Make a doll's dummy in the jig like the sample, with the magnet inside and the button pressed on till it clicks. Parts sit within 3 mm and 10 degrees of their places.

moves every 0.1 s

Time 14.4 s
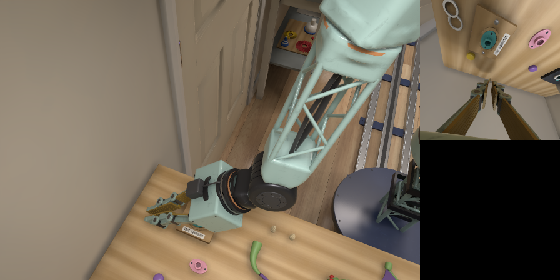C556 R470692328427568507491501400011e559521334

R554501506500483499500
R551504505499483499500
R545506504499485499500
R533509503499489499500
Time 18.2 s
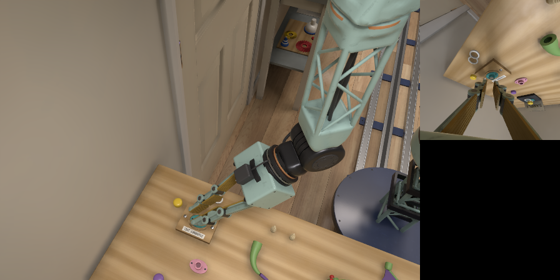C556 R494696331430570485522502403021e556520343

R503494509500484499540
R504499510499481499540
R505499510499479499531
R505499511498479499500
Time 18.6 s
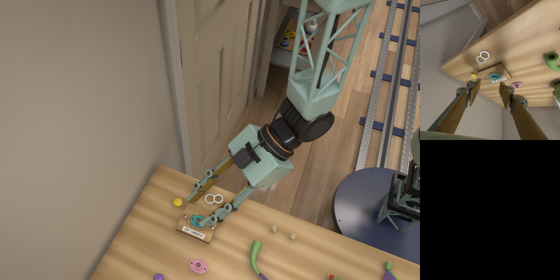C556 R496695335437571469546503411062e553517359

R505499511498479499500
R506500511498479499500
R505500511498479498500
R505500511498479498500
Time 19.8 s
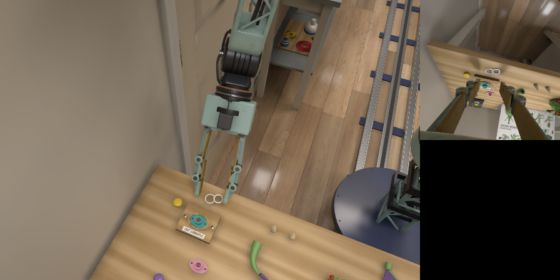C556 R502697348482572433597501475062e547521401

R503509505500486499500
R502509503500492499500
R500504501
R500501499
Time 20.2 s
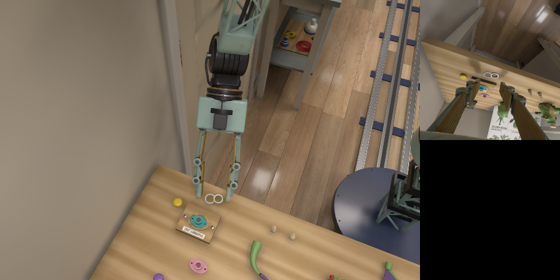C556 R503700349489572431599500485062e545526404

hold
hold
hold
R500505500
R500511500
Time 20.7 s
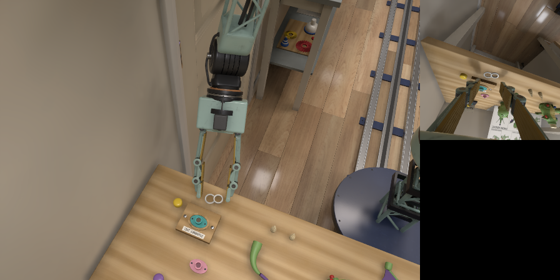C556 R503700349489572432599500484062e545526404

R499513500
R500510500
R500506501
R500504501
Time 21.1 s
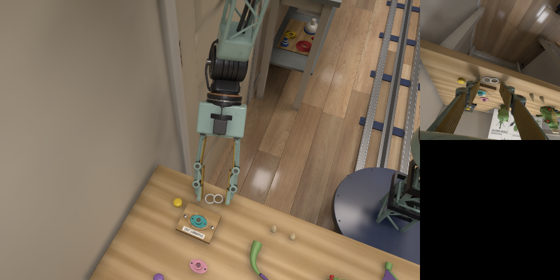C556 R503705349489572431599500484062e543530404

R500502500
hold
hold
R500500500500500500460
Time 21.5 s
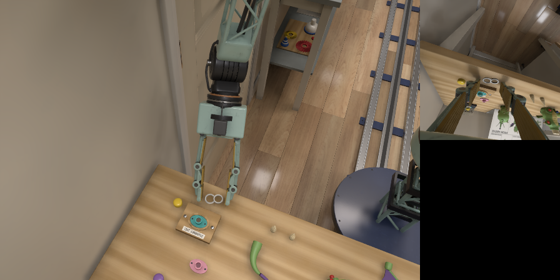C556 R503705349489572431599500484062e543531404

R500500500500500500460
R500500500500500500460
R500500500500500500460
R500500500500500500460
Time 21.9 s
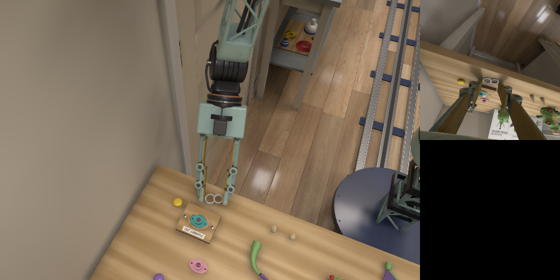C556 R503705349489572431599500484049e543531404

R500500500500500500490
R500500500500500500490
R500500500500500500490
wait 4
R500494500500504500500
R500489500500509500500
R499486499500516500500
R499488498500521500500
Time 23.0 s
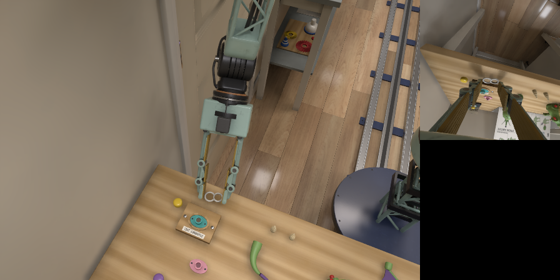C556 R503702349483572432597500476049e545526403

R498490497500524500500
R498490497501525501500
R498491496501525500500
R497491495501525500500
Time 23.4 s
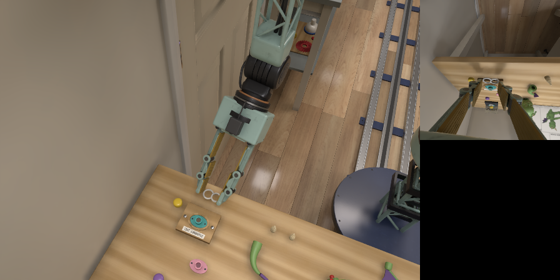C556 R502697347459572443581499441049e548519395

R496492493501525500500
R496494491501525501500
R496495491501526501500
R495496490502527501500
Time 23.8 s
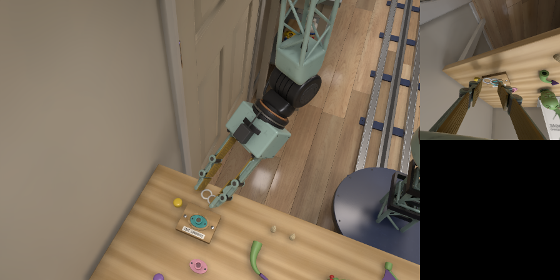C556 R500694344443572460556498417049e551516378

R494497489502528501500
R495499488502529501500
R495500489502529501500
R495500489503528501500
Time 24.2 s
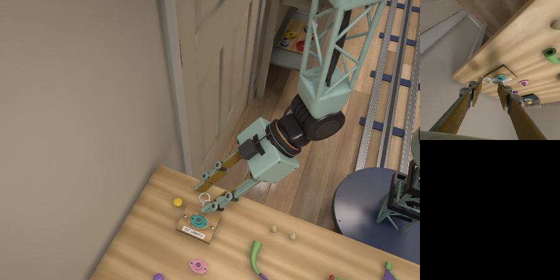C556 R498694341432572484521497402049e555515354

R495500488503527500500
R496500488503527500500
R496500488502526500500
R497500489502525501500
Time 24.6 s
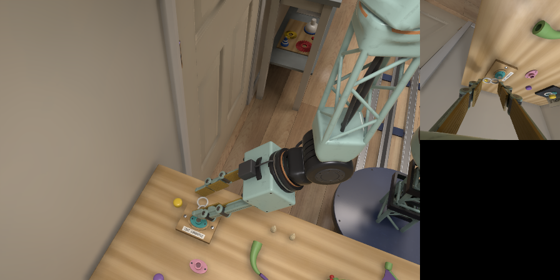C556 R496694337432572509485499401049e563515333

R497500489502524501500
R496501489502522500500
R496504490501519500500
R497505491500514500500
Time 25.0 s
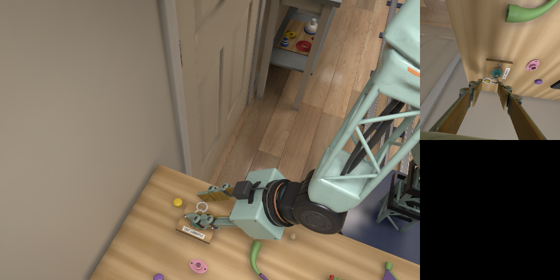C556 R495694333438572530456500410049e568518320

R498504495
R499502498
hold
hold
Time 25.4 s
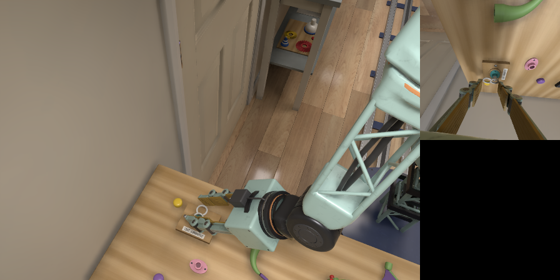C556 R495696332440572534451500413049e569520317

R500500500
hold
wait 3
R500505500
R500509500
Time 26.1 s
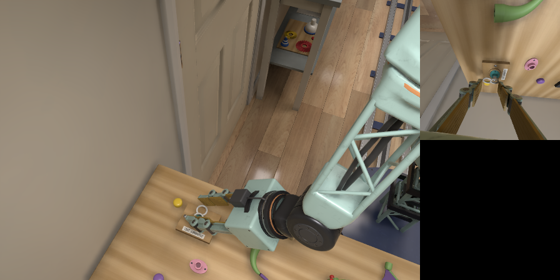C556 R495696332440572534451500413049e568520317

R500509500
R500506500
R500504500
R500505500
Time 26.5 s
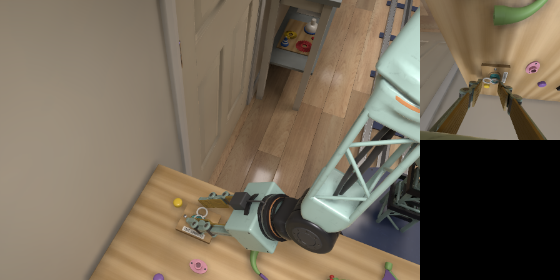C556 R495699332439572534451500413049e567523316

R500505500
R500504500
hold
R500500500
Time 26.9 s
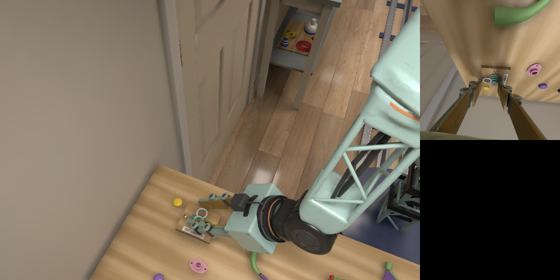C556 R495701332439572534451500413049e566524316

hold
hold
R500500500500500500510
hold
hold
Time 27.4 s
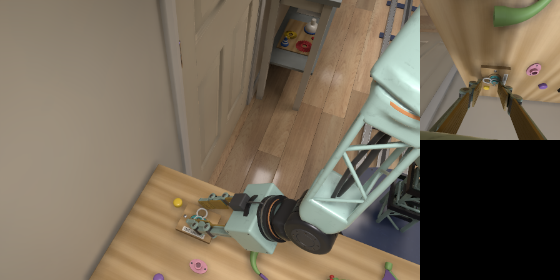C556 R495701332440572534451500413055e566524316

hold
hold
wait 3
R498493501
R495486504500498500477
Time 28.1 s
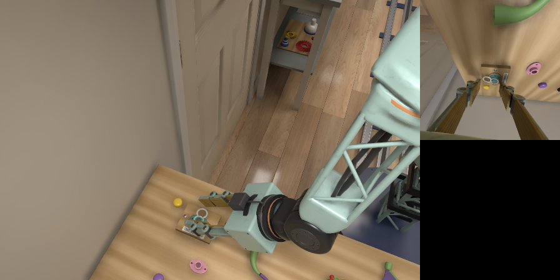C556 R494699332439572534451499413060e567524316

R485486512500492500500
R474492521501487501500
R468498525500486501500
R470501522500487501500
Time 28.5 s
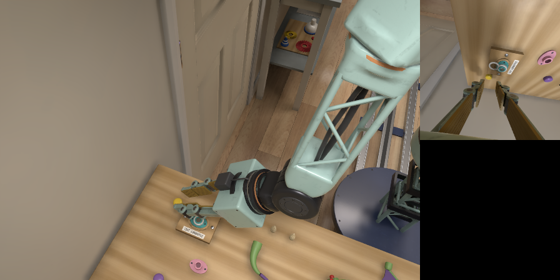C556 R484696340434571525465501406037e562520328

R478505516500490501500
R487509509500493501500
R495507504499496502500
R499505501
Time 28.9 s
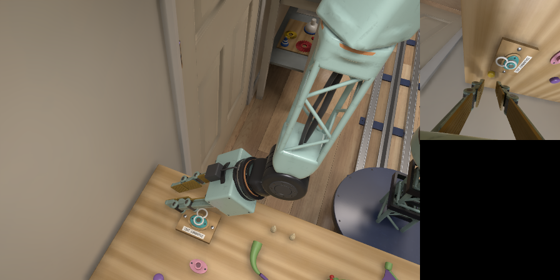C556 R479699344432570519473500404037e557523336

hold
hold
hold
R500506500
R500511500
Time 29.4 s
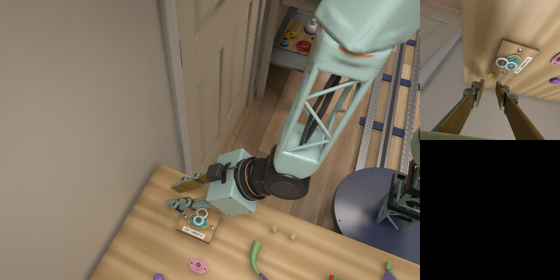C556 R479700344431570519474500404037e556524336

R500513500
R500509500
R500506500
R500505500
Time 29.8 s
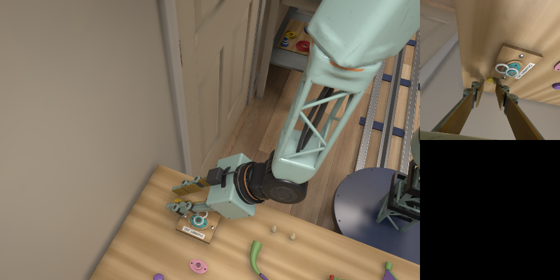C556 R479704344431570519474500404037e554528335

hold
hold
hold
R500500500500500499463
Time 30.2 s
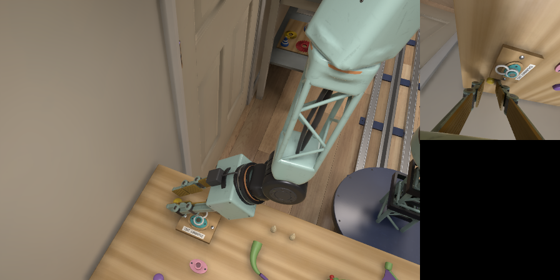C556 R479705344431570519474500404037e554529335

hold
hold
hold
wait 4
R500490500500498500500
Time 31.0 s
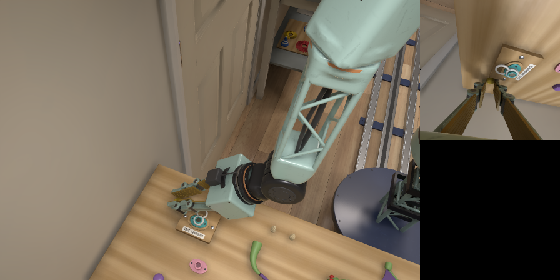C556 R479705344432571519474500404023e554528335

R502480498500496500500
R511471490500492500500
R520471480500488500500
R528481473500486500500
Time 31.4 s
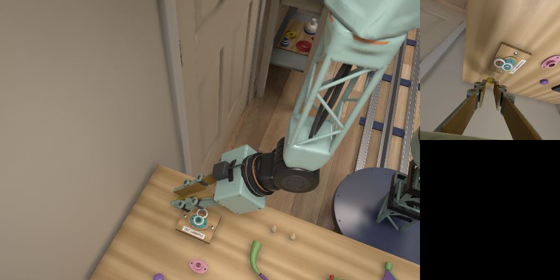C556 R484695340430570511484500401023e559518337

R529493472499487500500
R523503477499490500500
R516506484499493499500
R508506492
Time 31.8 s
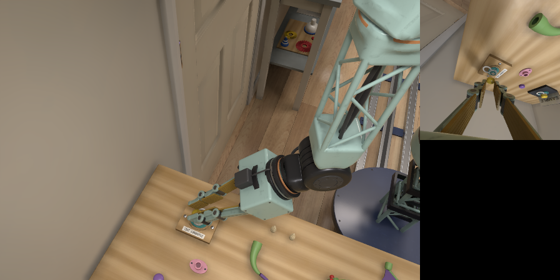C556 R493693331429570502497500400024e562517333

R502505498
R500502500500499500500
R499501500
hold
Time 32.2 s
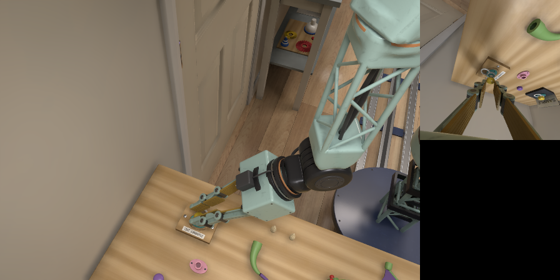C556 R494695330429571500500500400023e561517333

hold
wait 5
R500506500
R500511500
R500510500
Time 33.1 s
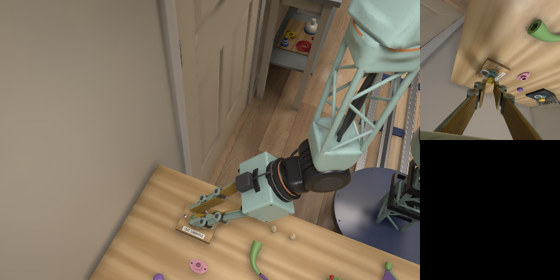C556 R494697330429571500500500400023e560519333

R500505500
R501502500
R500503500
hold
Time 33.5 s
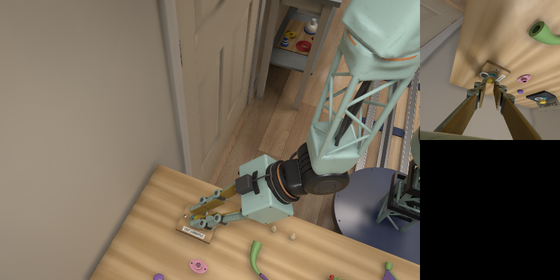C556 R494699330429571500500500400023e560521332

hold
hold
R500502500
R500504500
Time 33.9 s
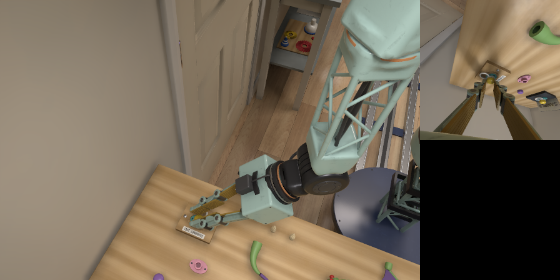C556 R494699330429571500500500400023e559522332

R500506500
R500507500
hold
hold
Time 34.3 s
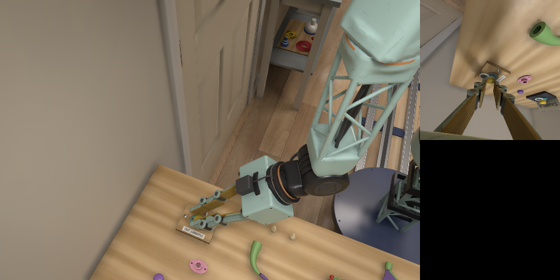C556 R494699330429570500500500400023e559522332

R500503500
R500501500500500499512
R500500500
hold
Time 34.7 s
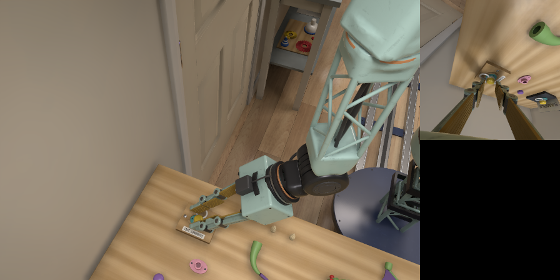C556 R494699330429571500500500400034e559522332

hold
R500499501
R500492501
R502484500
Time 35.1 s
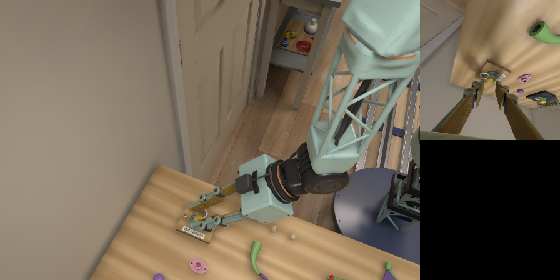C556 R494697330429571500500500400036e560521333

R508474500
R514468500
R519467500
R521472500
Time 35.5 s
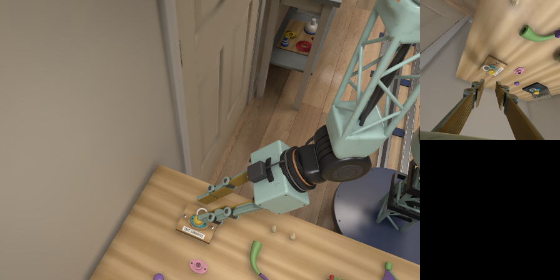C556 R500685330429571500500500400036e567509334

R518480499
R512486499
R507493499
R503497500
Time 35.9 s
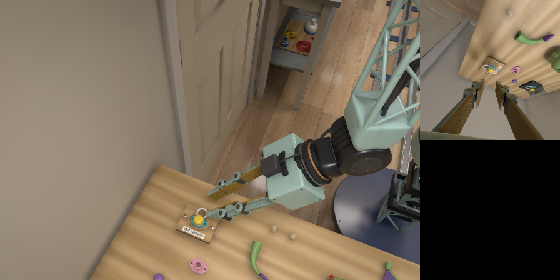C556 R505680330429571500500500400036e572502334

R501499500
hold
hold
hold
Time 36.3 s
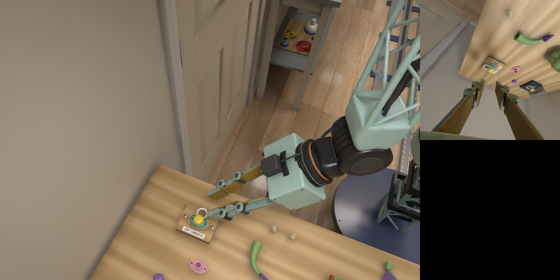C556 R505679330429571500500500400036e572502333

hold
hold
hold
hold
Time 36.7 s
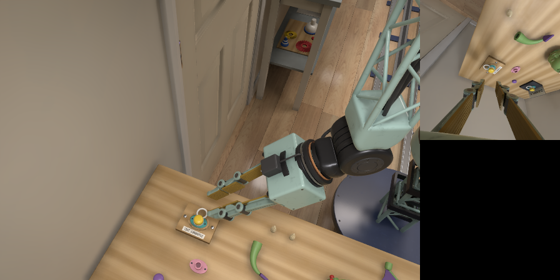C556 R505679330429571500500500400036e572502333

done
